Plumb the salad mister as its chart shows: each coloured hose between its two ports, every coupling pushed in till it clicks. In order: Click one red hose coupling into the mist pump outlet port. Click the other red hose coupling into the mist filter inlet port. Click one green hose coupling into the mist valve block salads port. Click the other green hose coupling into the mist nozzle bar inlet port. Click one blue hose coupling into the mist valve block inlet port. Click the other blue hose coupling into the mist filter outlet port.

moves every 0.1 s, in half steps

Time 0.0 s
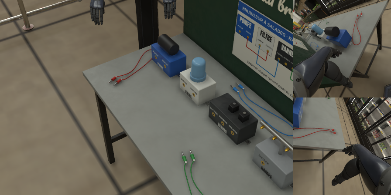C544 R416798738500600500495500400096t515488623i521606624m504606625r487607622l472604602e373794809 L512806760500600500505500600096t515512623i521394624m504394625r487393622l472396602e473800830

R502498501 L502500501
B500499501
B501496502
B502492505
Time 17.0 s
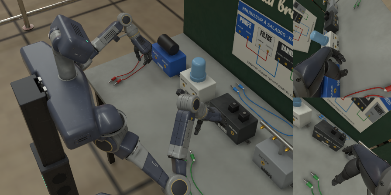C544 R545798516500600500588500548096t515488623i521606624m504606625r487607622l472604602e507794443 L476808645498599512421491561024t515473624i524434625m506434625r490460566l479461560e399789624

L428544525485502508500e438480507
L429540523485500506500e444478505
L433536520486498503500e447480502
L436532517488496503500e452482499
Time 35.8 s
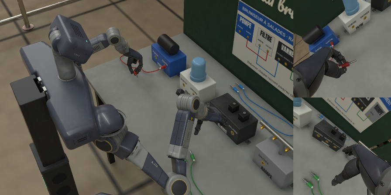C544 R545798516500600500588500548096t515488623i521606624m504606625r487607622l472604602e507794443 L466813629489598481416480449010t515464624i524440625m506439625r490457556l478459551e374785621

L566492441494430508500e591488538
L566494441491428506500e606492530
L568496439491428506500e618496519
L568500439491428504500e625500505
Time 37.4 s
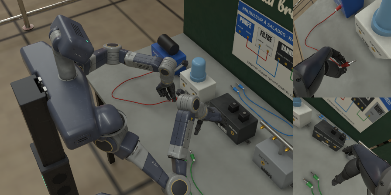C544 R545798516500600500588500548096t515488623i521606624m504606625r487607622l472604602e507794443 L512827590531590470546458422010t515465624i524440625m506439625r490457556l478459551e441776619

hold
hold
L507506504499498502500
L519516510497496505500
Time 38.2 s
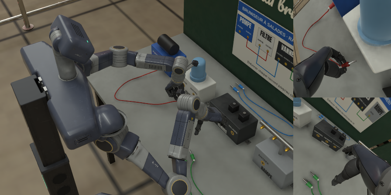C544 R545798516500600500588500548096t515488623i521606624m504606625r487607622l472604602e507794443 L523834597527591468554458428010t515464624i524440626m506439625r490457556l478459551e448775613

L534504521t502484495i498509497m500508497
L522498513t502483494m499509496e522484487
L517496510t502486495m499507497
L513498509t502488497i499507498m500506498
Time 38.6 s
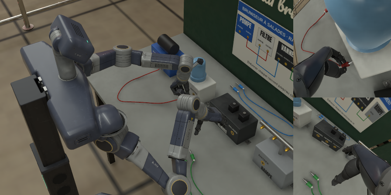C544 R545798516500600500588500548096t515488623i521606624m504606625r487607622l472604602e507794443 L528834600527591468555458428010t515464624i524440626m506440625r490457556l478459551e453772610

L508500506
L505498503
Lt501487496i499508498
hold
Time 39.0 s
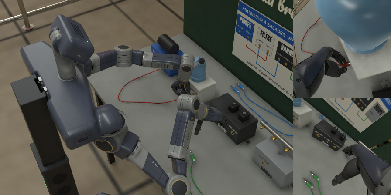C544 R545798516500600500588500548096t515488623i521606624m504606625r487607622l472604602e507794443 L530834601527591468555458428010t515464625i524440626m507439626r490457556l478459551e454772609

Lt501485495i498510497m499508497
Lt501487496i498509497
Lt502484494i498510496m499509496r499500501
L500498500t503474489i497515494m499513494l500500501
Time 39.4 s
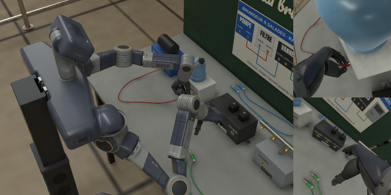C544 R545798516500600500588500548096t515488623i521606624m504606625r487607622l472604602e507794443 L530834601527591468555458428010t515464625i524440626m506440626r490457556l478459551e454772609

L500498502t504468485i497518493m499516492
L502498501t505466483i496519492m499517491
L505498503t506462480i496522491m500519490r500499499l501500500
L510498506t506459476i495524489m500521488
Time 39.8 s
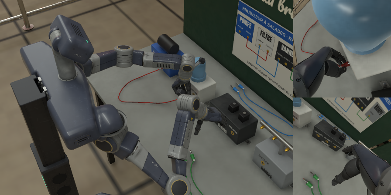C544 R545798516500600500588500548096t515488623i521606624m504606625r487607622l472604602e507794443 L531834601527591468555458428008t515463624i526440626m507440625r490457556l478459551e455772608

L514498509t507458475i495525489
L516498508t505457474m496522488
L518496508
L521496509
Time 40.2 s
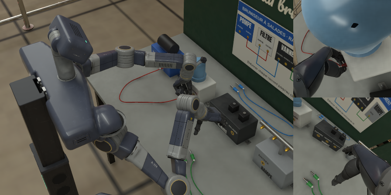C544 R545798516500600500588500548096t515488623i521606624m504606625r487607622l472604602e507794443 L532834602526591468556459428007t515462624i526441626m507440625r490457556l478458551e457771606

L523498511
L523498511
L516498506
L514498505
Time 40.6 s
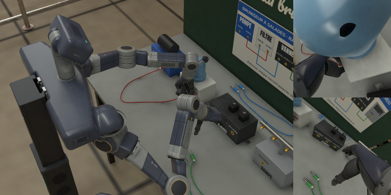C544 R545798516500600500588500548096t515488623i521606624m504606625r487607622l472604602e507793443 L534834603526591468556459428007t515462624i526440626m507440625r490457556l478458551e459770604

hold
hold
hold
hold
Ri501500500r500492501l500499501
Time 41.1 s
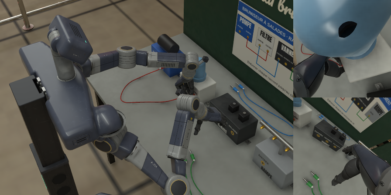C544 R545798516500600500588500548096t515488623i521606624m504606625r487607622l472604602e507793443 L534834603526591468556459428007t514462624i526441626m507440625r490457556l478458551e459770603

Ri502500500m501500500r500462496l502480507
Rm502500500r502437471l505448498
Rm502500500r502446450l507438471
Ri501500500r502474451l505459452
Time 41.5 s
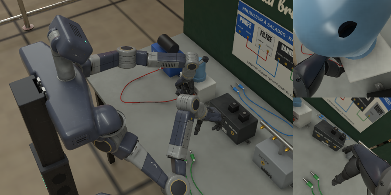C544 R545798516500600500588500548096t515488623i523606624m506606625r489544595l477552600e507793443 L534834603526591468556459428007t514462624i526441626m507440625r490457556l478458551e459770603

Rr501495473l502486462
Rl500500482
Rr501500498
R498510499500502500500t500508501i500489501m500492500r500501498 L509498504t506461478i494522490m498521489r500500501
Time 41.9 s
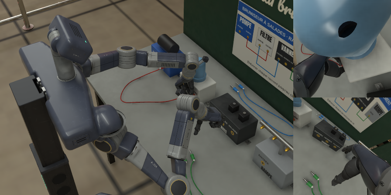C544 R545798516500600500588500548096t515488623i524605624m506606625r490540568l478539561e507793443 L534834603526591468556459428007t514462624i526441626m507440625r490457556l478458551e459770603

R488526495502506501500t500512501i500485501m500488500 L502498500500500500500t503479491i496511495m499510495r500500503l500500502
R477548489505516503500t500512501i500487500m500488500r500500499 L500498498t501502499i497499499m500498499r501504506l501503505
R465572482507526503500t500512500i500489500m500488500 Lt500510501i498494500m500493500r500503508l501502504
R456584478509532504500t500513500i500488500m500488500e408572493 L498498499t501511501i499494500m500493500l500501503
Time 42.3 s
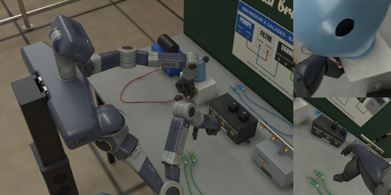C544 R541809514498600504593500537074t515502624i524589625m506592625r490540566l478539560e497803442 L535834603525591468556459428013t514465624i525438626m506437625r490460562l479461555e459770604

R452586479511532504500t500513500i500488500m500488500e392570497 Lt501510500i499494499r500499503l500500502
R459572485509526502500t500512500i500488500m500488500 L485488497t500504500i498497500r500500502
R471548490504516501500t500511500i500488500m500488500 L473468498t500500499i499500500m500501500l500500502
R483526496502508500500t500510500i500489500m500488500 L453446491502502500500t500499500r500500501e469490542
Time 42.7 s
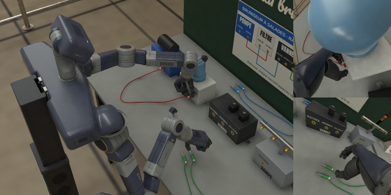C544 R533823511497599511598500519046t515515624i524575625m506579625r490540566l478539560e476815442 L533832603526591468556459428027t515474624i523432625m506432626r490460565l479461557e457770607

R491510498t500509500i500495500m500490500 L431424477504508501500l500500502e457482553
Rt500503500i500497500m500495500 L420410466509514502500e458476549
Rt500503500m500497500 L422404457511516502500l501500501e467450543
Ri500498500l500500499 L430398455513518501500e478412536
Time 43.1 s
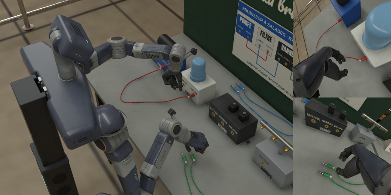C544 R532825511498599511598500517028t515524624i524567626m506568625r490540566l478539560e473817443 L517812596524593472549463421025t515473624i523434625m506434625r490460566l478461559e447763618

R500500498t501511497i499494498m500494498r500500498l501501498e504498501 L441392459513518501500e487376524
Rt500503499i500498499m500498499r499500500l501500499e504498499 L462386468513518501500e493356504
Rt500500501i500502500m500501500r500500501 L492382483511516502500e496354482
Rr500500501l500500501 L515398492508514500500e505392470
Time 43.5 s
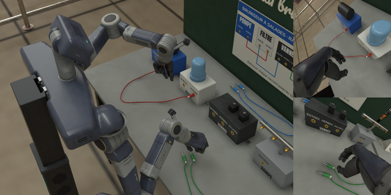C544 R532825510498599511598500517018t515530623i523563624m506564624r490540565l479539559e473816442 L508791590521595478540471413025t515473624i523434625m506434625r490460566l479461559e445734619

Rt500498501 L525428502504510499500e509444475
L520460506502506500500
L509484504
hold
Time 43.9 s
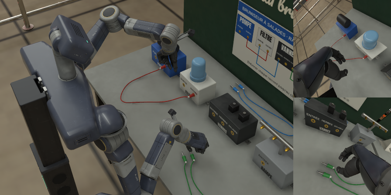C544 R532826510498599511598500517024t515527625i523566625m506567625r490540566l479539560e473816442 L513777591520596480534474410025t515473624i523434625m506434625r490460566l479461559e446726616

hold
L496498499
hold
hold
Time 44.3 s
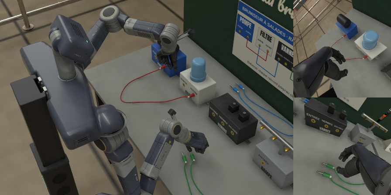C544 R532825510498599511598500517024t515527625i523566625m506567625r490540566l479539560e473816442 L513777591520596480534474410025t515473624i523434625m506434625r490460566l479461559e446726616

R496498499
hold
hold
hold
R499518502500498500500
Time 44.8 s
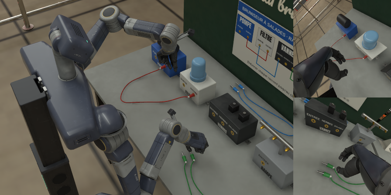C544 R532825510498599511598500517024t515527625i523566625m506567625r490540566l479539560e473816442 L513777591520596480534474410025t515473624i523434625m506434625r490460566l479461559e446726616

R499538506500496500500
R500554508500494500500e461512501
R498564509500492500500e458510498
R497560507e465506498
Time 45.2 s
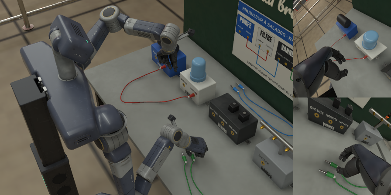C544 R532837512497599511598501522024t515527625i523566625m506567625r490540566l479539560e465819443 L513777591520596480534474410025t515473624i523434625m506434625r490460566l479461559e446726616

R497548505e475504498
R497532503
R498520500
hold
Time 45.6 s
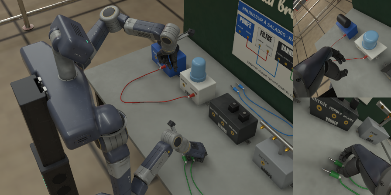C544 R532844513497599511597500522024t515527625i523566625m506566624r490540566l479539560e461819442 L513777591520596480534474410025t515473624i523434625m506434625r490460566l479461559e446726616

R496504499500500500500
hold
Rm501500501
Rt500505500i500497500m500498501
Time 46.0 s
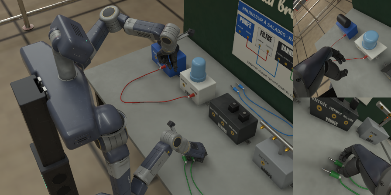C544 R532844513498599511597500522024t515527624i523566625m506566624r490540566l479539560e461819442 L513777591520596480534474410025t515473624i523434625m506434625r490460566l479461559e446726616

R494502499i500496500m500497501
R492500500t500506500m500496501
Rt500505500i500496501m500496501
Rt500505500i500496500m500496500
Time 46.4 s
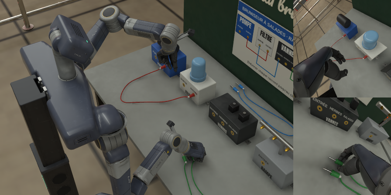C544 R531844513498599511597500522013t515533625i524562626m506562625r490540566l479539560e461819442 L513777591520596480534474410025t515473624i523434625m506434625r490460566l479461559e446726616

Rt500505500i500495500m500495500
Rt500502499i500498499m500499499
Rt501508497i499495499m500497499r500500499l500500499
Rt501515494i499493497m500495497r500500497l500500497
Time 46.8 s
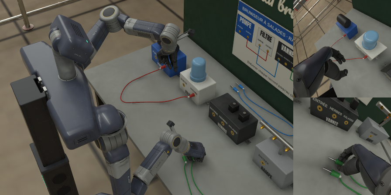C544 R531844513498599511597500522011t515534624i524561626m506561625r490540566l479539559e461819442 L513777591520596480534474410025t515473624i523434625m506434625r490460566l479461559e446726616

Rt502518493i499491497m500493497l501500497
Rm499492497r500500497
Rt502516494i498491497r500500497l501501497
Rt502516495
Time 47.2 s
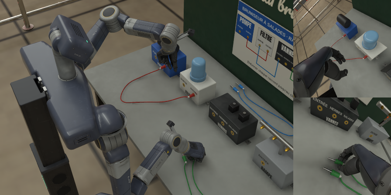C544 R531844513498599511597500522009t515536624i524560626m506560625r490540562l479539556e461819442 L513777591520596480534474410025t515473624i523434625m506434625r490460566l479461559e446726616

Ri498490497r500500497
R500498498r500500497l500500498
R507480503
R516464508500502500500t502513496i498491497m500495498r500501497l500500498
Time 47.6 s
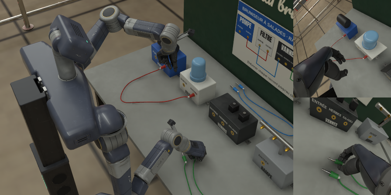C544 R532842513497599511598500522009t515536624i524560626m506560625r490540559l479540553e462819443 L513777591520596480534474410025t515473624i523434625m506434625r490460566l479461559e446726616

R522466513499514504500t501510496i498493497m500496498l500501498e563494516
R526472516500528510500e597476504
R533474517500534510500t502512496r499501499l500501499e611464507
R537476518499544515500t502514496i499492498m500495498r499502499l500501499e605462526
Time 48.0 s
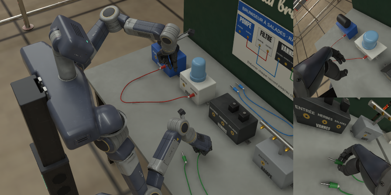C544 R539836517492599511600508501009t515536624i524560625m506560625r490541556l478541551e480815446 L513777591520596480534474410025t515473624i523434625m506434625r490460566l479461559e446726616

R540478521502558518500t502515495m500494498e594464552
R539478524505564519500t502516495i498490497e578466562
R538480522507564519500m500493497r500501500e564468561
R538482520510562518500e553470557
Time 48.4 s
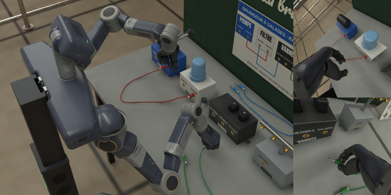C544 R547832522485597519589521461009t515536624i524560626m506560625r490543556l478542551e497808458 L513777591520596480534474410025t515473624i523434625m506434625r490460566l479461559e446726616

R537484518512562518500e542472554
R525480510514562517500e529478544
R511478502515560513500e516486533
R494482493513548509500t503514495m500494497
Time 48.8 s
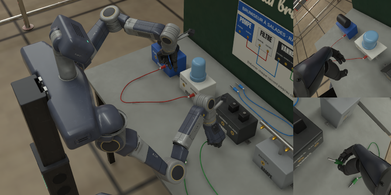C544 R553827525487592538555539426009t515536624i523560626m506560625r490543556l478542551e504803467 L513777591520596480534474410025t515473624i523434625m506434625r490460566l479461559e446726616

R481490488508532506500t502510496i499493497m500495498
R483496490505516503500
R493498496502506501500t502511497
Ri499493498
